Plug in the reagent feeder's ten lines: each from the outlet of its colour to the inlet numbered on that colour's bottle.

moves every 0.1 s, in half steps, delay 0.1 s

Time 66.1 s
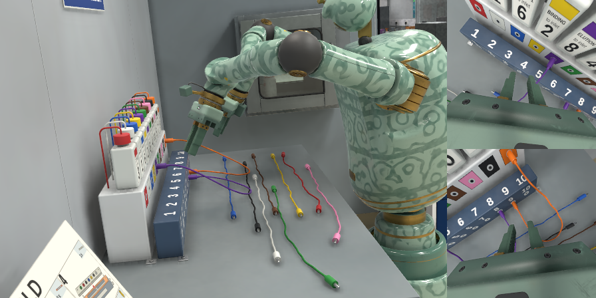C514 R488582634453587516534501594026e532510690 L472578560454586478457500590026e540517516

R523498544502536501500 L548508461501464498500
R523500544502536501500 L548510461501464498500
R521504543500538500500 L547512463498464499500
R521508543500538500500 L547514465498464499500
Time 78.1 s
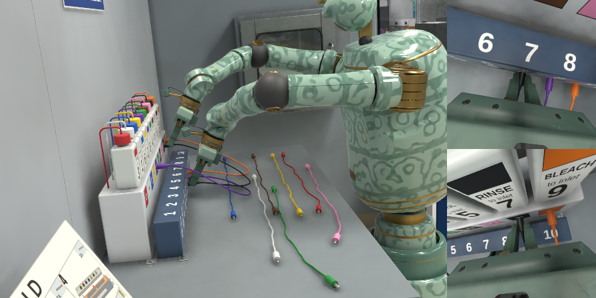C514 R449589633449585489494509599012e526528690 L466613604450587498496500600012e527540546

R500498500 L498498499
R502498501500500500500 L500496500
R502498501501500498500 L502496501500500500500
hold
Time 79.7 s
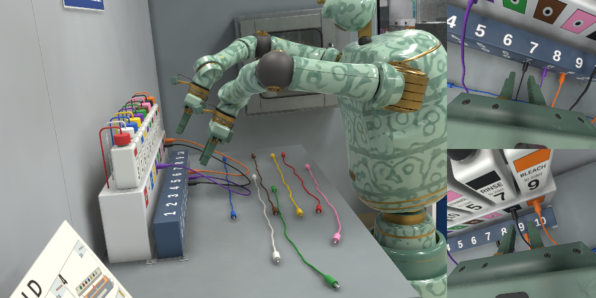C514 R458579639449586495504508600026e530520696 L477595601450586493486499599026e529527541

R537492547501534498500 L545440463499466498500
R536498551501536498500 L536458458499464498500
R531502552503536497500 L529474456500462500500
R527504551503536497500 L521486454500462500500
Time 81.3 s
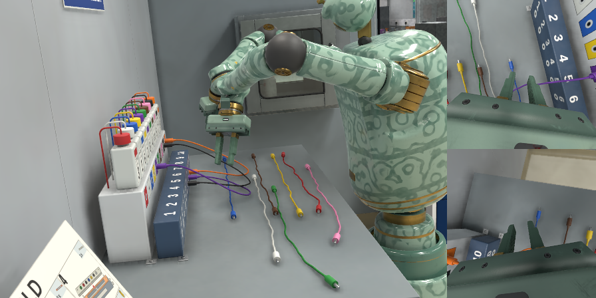C514 R482589679477587544590502544026e537515707 L493590565482587454406499535026e534517531

R522542539501536498500 L511542466498464499500e491536489
R523550537501536498500 L511550468500464500500e489546487
R522556533502536499500e489542511 L510556472500466500500e494530490
R518556526502530499500e489552511 L508556477500472500500e491542493
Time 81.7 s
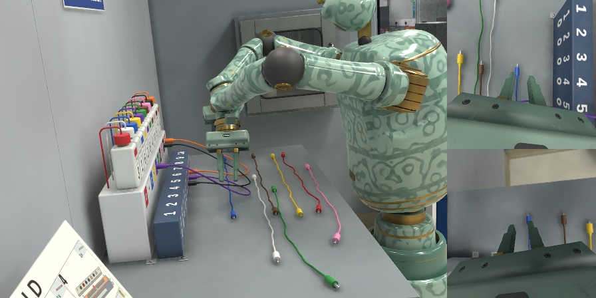C514 R487599688490587549598501518026e536520709 L495600558496587450400500508026e533525528

R514552518500520500500 L508550486500478500500
R508534508500510500500 L504532493500488500500
R506516502500504500500 L503516497500496500500
R502504501500502500500
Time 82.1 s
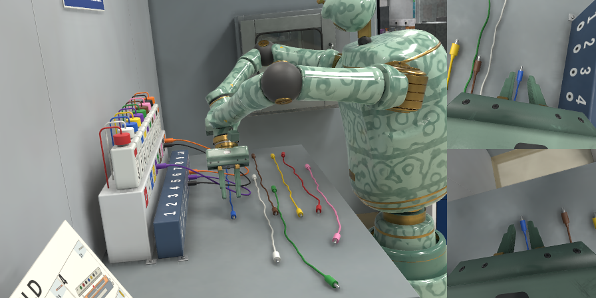C514 R489609691498586550600500505026e534529711 L496609555503587450400500495026e531532527

hold
hold
R501500498 L502500501
R501510498 L501510498
R501522498 L501520496
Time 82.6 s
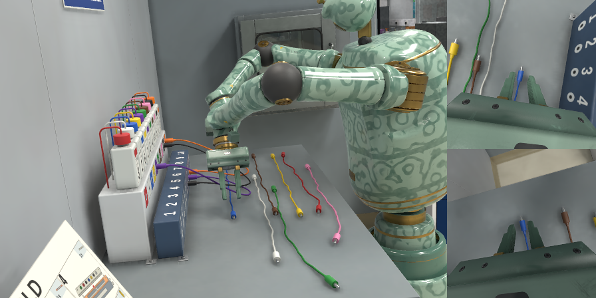C514 R489609691498586550600500504026e534529711 L496610555503587450400500495026e531533527

R500534500500498500500 L501532496500498500500
R500538500 L501538498
R502536499 L500536500
R501526498 L502528501
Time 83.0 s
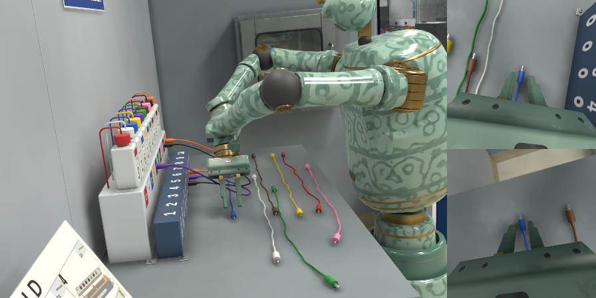C514 R489616691498586550600500505026e533533710 L496616555503587450400500494026e530537527

R500516500 L502516501
R502510501 L502510501
R502506501
L500502500
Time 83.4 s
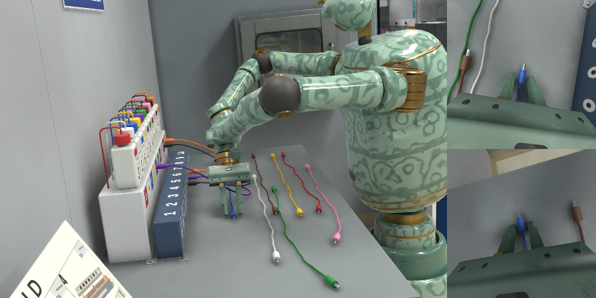C514 R489620691498586550600500505026e532536709 L496621555503587450400500494026e530540528

R500502500 L500502500
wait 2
R501500504
R500500508
hold
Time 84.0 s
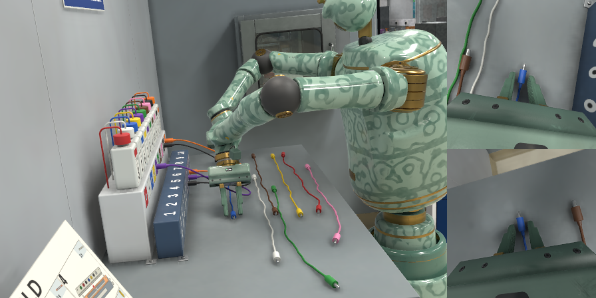C514 R489621691498586550600500505026e532536709 L496621555503587450400500494026e530540528

R501502504
R499502502500500500474 L500502500499500502474
hold
R499502502 L496502499
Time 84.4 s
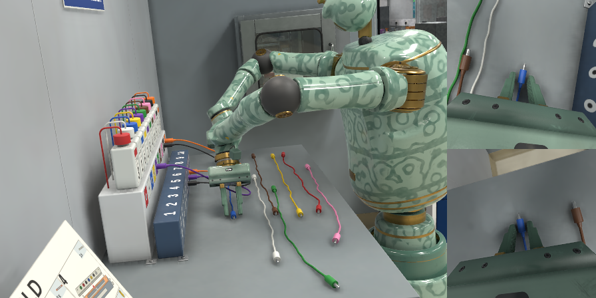C514 R489621691498587550600500505013e532536710 L497621555503587450400500494014e530540528

hold
R500494500 L498494499500502500500
R502480501500498500500 L501480498
R513454497500494500500 L513456499502506501500
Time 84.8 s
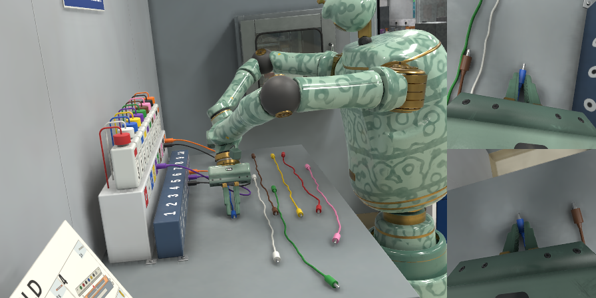C514 R489620691498587550600500505012e532536710 L496620555503586450400500495012e530540528

R533430493500488500500 L531430500502512501500
R551420487500484500500 L549418501500516500500
R566422485500482500500 L566422502498518499500
R578430482502480499500 L577430500498520499500
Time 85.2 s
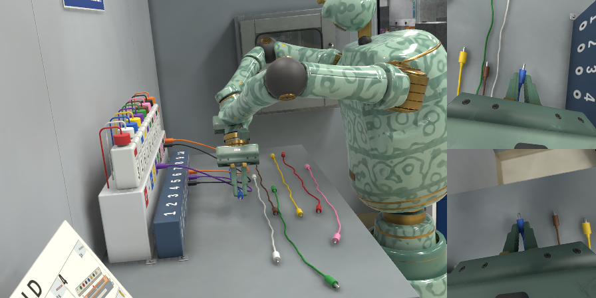C514 R497606689492587549599501515012e537527714 L504606555497587451400499504012e533530523

R584436475502478499500 L581436499498522499500
R584440467501476498500 L581440499499526498500e531460471
R579444455501472498500 L579444499499528498500e530462473
R566450441501468498500 L568450496498532499500
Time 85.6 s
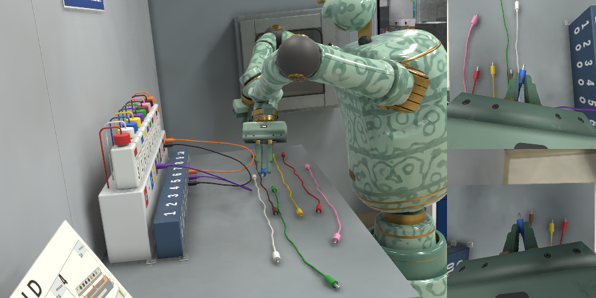C514 R514592683483587547595501532012e545517719 L520592555488587451403499523012e539519516

R553456429501464498500 L552458493498534499500
R539466419501464498500 L533466493501536498500
R528474412501464498500 L517472492501536498500
R520484406499462498500 L499478489498536499500
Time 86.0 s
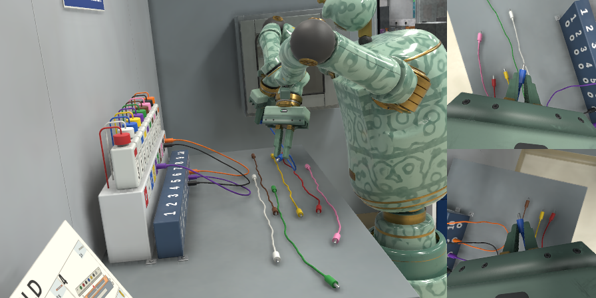C514 R524583668471586542583500556012e545509713 L530584554476587456412499547012e546511511

R511492399498462499500 L482482489498538499500
R500500394498462499500 L470488488500536500500
R489506389500464500500 L460494487500536500500
R477512388500466500500 L454498487500534500500
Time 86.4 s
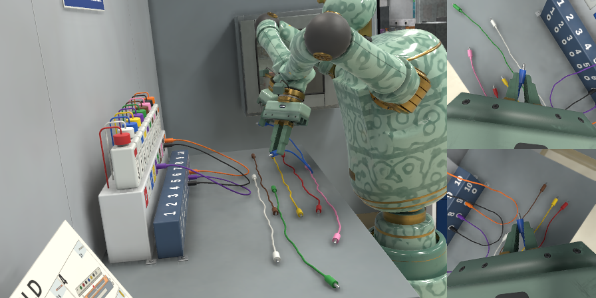C514 R525582647461586533565500576012e537505696 L525580551465587464428500569012e553509504

R466516391498466499500e472516420 L449498488499532502500
R456518395498468499500e474526429 L447500488499530502500
R451520399498470499500 L443502488500528500500
R447522400498472499500 L437504489500526500500
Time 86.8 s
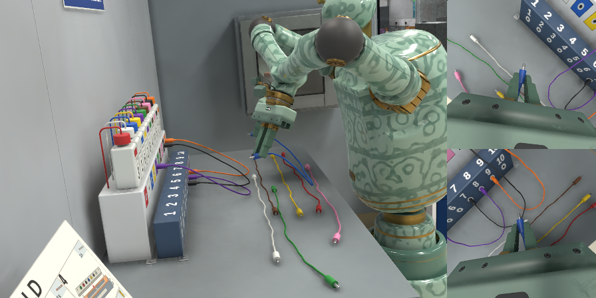C514 R517585624455586524546499589012e531508678 L514581549458586473446500584012e557511498

R444524404498472499500 L433506488500526500500
R442528407498470501500 L427506488499528502500
R439532411498470501500 L418508488499528502500
R435536418499470502500 L411510490502528501500
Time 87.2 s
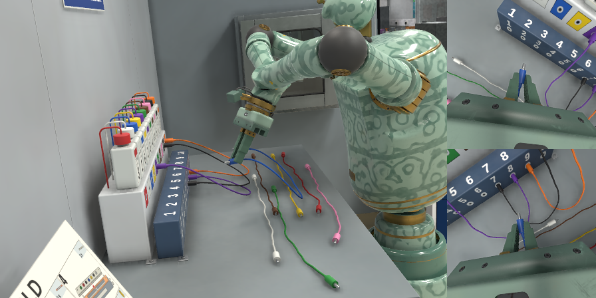C514 R504591605452586514526499596012e528514665 L499582546453586482464500593012e558516495

R429542427499470502500 L403512492502528501500
R426552444498472499500 L398514493499526502500
R426558467498474499500 L397516497499524502500
R430558485498478501500 L405516499499520502500
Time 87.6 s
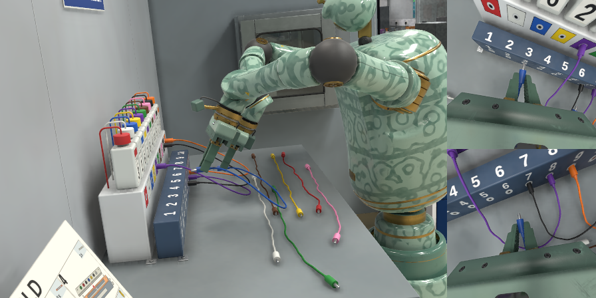C514 R489601591450587504507499600012e525524656 L477585544451587491483500599012e553521496

R438552491499482502500 L415514499502516501500
R450542494499488502500 L434510500502510501500
R464528496 L456506500499506502500
R478516498 L475502501499502502500
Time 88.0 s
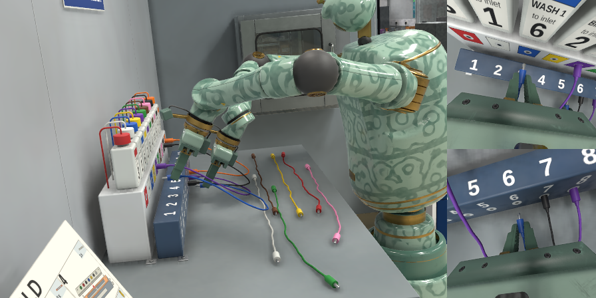C514 R476611590450586498496499600012e523535655 L461588543450587497494500600012e546526502

R488508499500498500500 L487500501
L495500503
hold
R500498500
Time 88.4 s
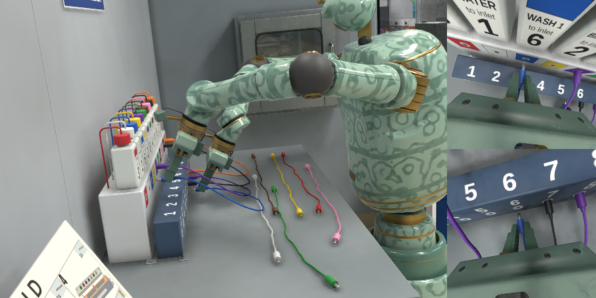C514 R474613590450586498495499600013e523538654 L458589544450586497494500600012e544527504

hold
hold
R494500500 L496498499501502498500
R487498501498498499500 L488498499501504498500
R485498500 L485498500
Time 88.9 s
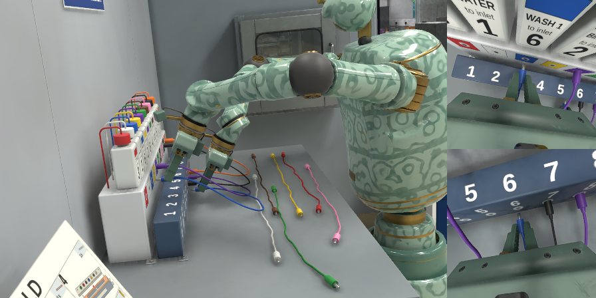C514 R473613590450586498495500600013e523538654 L458589544450587498495500600012e544527504

R485498500 L487498501
R488498499 L490498499500500500500
R492498500 L492498500
R494498498 L492498500
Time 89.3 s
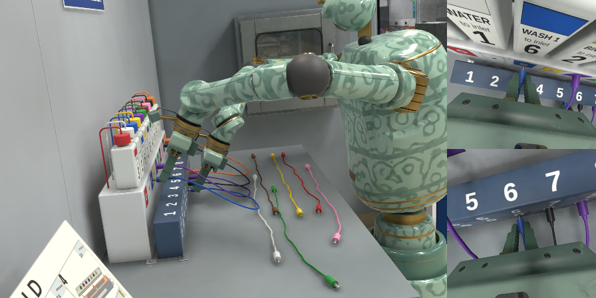C514 R470613590450587497494500600013e523539654 L455589544451587498496500600012e542528506

hold
hold
hold
R494498498499500502500 L494498498
R488498499499500504500 L488498499
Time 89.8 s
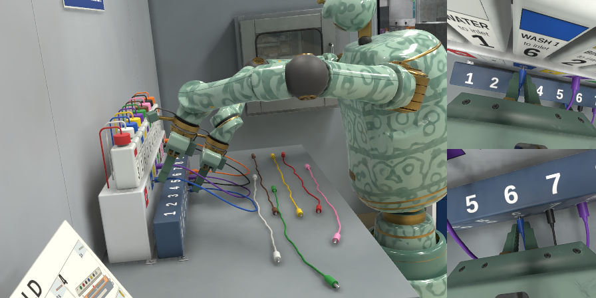C514 R469613590450587497494500600013e523539653 L454589544451587498496500600012e541528507

R484498498 L484498500499500504500
R480498499 L482498499498500506500
R478500498500498506500 L478498498500500506500
R480500499 L480498499
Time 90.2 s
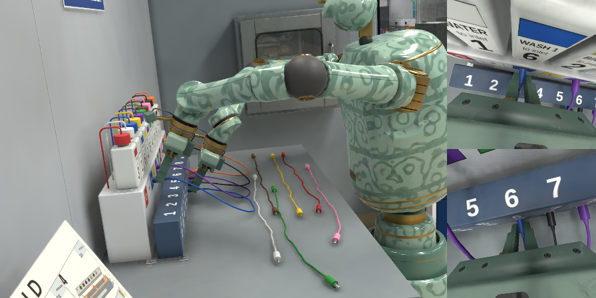C514 R468613590450587497495500600013e523540653 L452589543450587498496500600012e540529508

R478500498 L480498499
hold
hold
R488498499 L488498499
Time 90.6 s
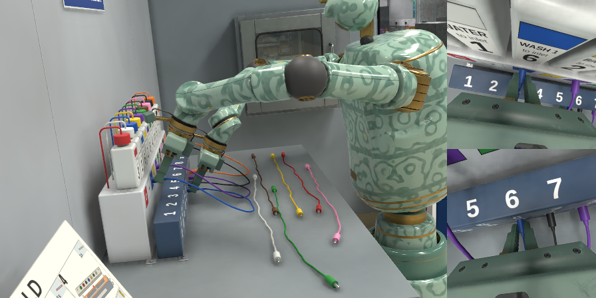C514 R468613590450586498494500600013e523541652 L452589543451587498496500600012e540529509

R494498498499498504500 L496498499499500504500
R501498498498498501500 L500498500499500502500
R502498499498500499500 L504496501500500500500
R502498499
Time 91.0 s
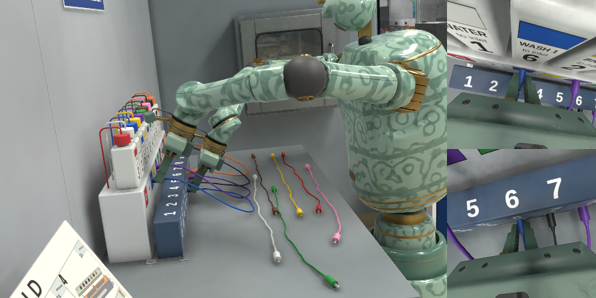C514 R468613590450586497494500600013e523540653 L452589543450587498496500600012e541529508

R502498499500500500514 L504496501500502500514
hold
L504496501500500500500
hold
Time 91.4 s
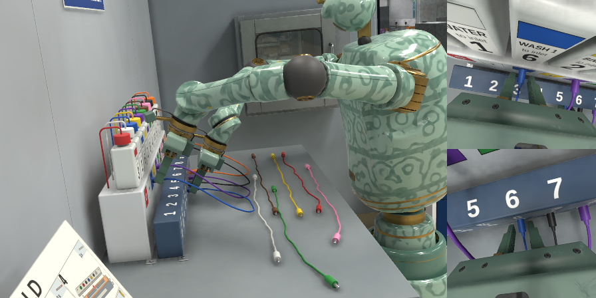C514 R468613589450587497494500600027e523540653 L452589544451587498497500600026e541528508

R504498501
R510486503 L506488500
R515470504500502500500 L515476498500498500500
R531446508500506500500e501462519 L529462493500494500500
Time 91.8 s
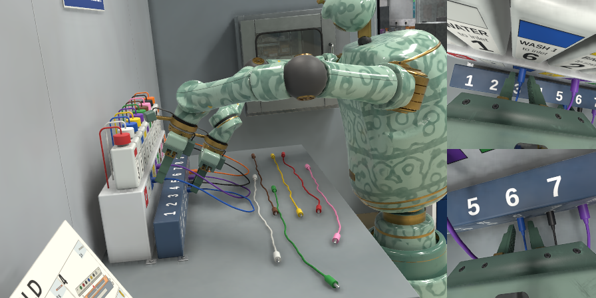C514 R469612589450587497494501600027e523539653 L453588543451587498496500600026e541528507

R543426516500510500500 L537458485500490500500
R551416524500516500500 L543462481500484500500
R556416532501522498500 L546472477500478500500
R560432547501530498500 L553484481500472500500
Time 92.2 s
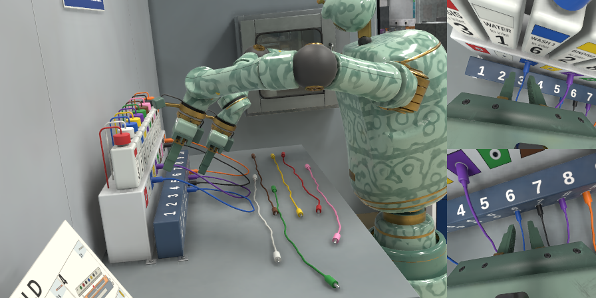C514 R477598592449586500501501600027e524527658 L460580541451587494489500599026e546522503

R561452564501534498500 L561492488500466500500
R559476579502536501500 L568496496501464498500
R555494588502538501500 L572500503501464498500
R552508591501538498500 L573506506500464500500
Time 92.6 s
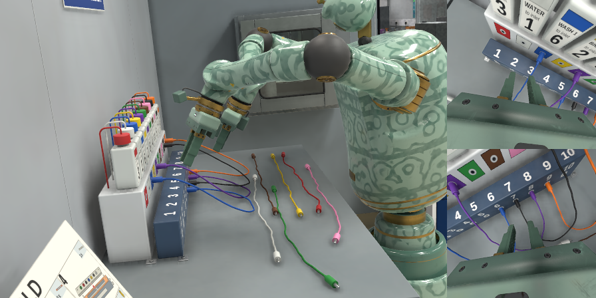C514 R489587605451586511524501597027e527515666 L472578538453587484466500594026e552518499

R551516593501538498500 L572508509500464500500
R551522593501538498500 L573510512499464498500
R549526594501538498500e500510552 L575512514499464498500
R547528594502540499500 L575514514501462498500
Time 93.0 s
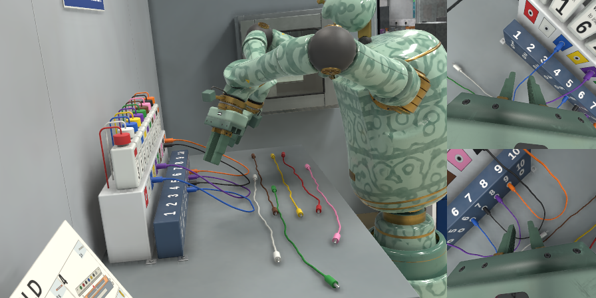C514 R500590624456587524549501587027e528513677 L488579539459587472442500582026e554515499

R547528592502538499500 L574516516501462498500
R548524590501538498500 L572518516501464498500
R548520590500538500500 L572520516500464500500
R548518588500538500500 L572524516500464500500
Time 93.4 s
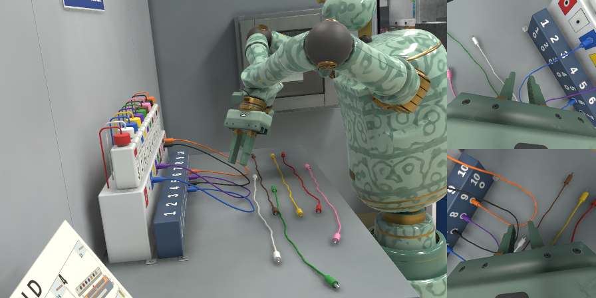C514 R510595643465587535571501570027e529515688 L503583542468587462422500563026e553512502

R547514586501538498500 L571526513501464498500
R546510583502538499500 L567528514501464498500
R544508581502538499500 L567532514501464498500
R543510578501538498500 L565538514501462498500
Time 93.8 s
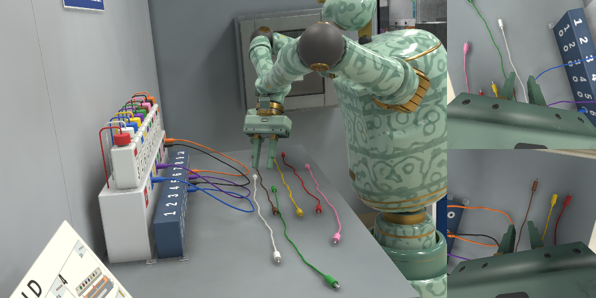C514 R520598661475587543588501548027e533517701 L518588545480587455408499540026e549514505

R541512576500538500500 L563542513500462500500
R541520571500536500500 L560550514500464500500
R538528564502536501500 L557558512501466498500
R530536548502530499500 L543558510501472498500
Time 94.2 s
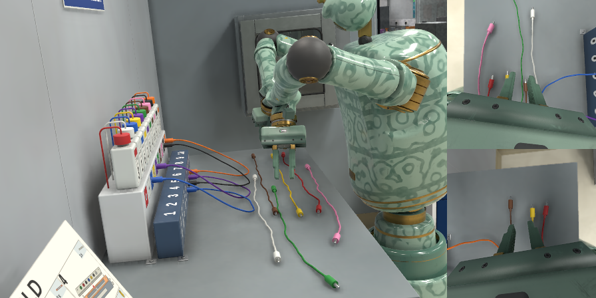C514 R529602677488587548597501523027e540520715 L532598548493587451401500514026e543521509

R521538531501522498500 L529552506500478500500
R510528515500512500500 L516536502500488500500
R504516507 L508518500500494500500
L502506501
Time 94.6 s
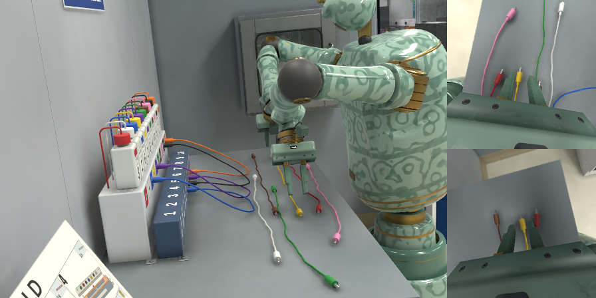C514 R534609685497587549600500506027e542526720 L539608549501587450400500497026e539531511

R502500501 L500502500
hold
hold
R502500501500502500500
hold
